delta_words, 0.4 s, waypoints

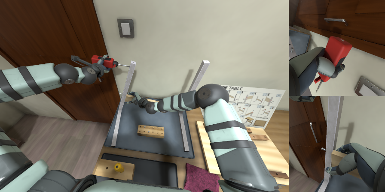R -113 502 427, -88 46 13, 6 -15 99, 50, tips 13 8 105, 17 71 105, 3 71 106, -11 71 102. L -205 259 520, 33 -34 88, 20 -89 -42, 9, tips 18 -27 101, 18 -51 104, 4 -45 101, -9 -53 101. Base. Head 6 48. Camera 699, 0 74 67, 100 0 0

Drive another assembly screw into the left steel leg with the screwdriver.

R left 1 close 1t500499500i500500500m500500500r500500500 L right 45 down 9 near 6 tipaway 0 close 9t504464482i497533483m500503499r501506498
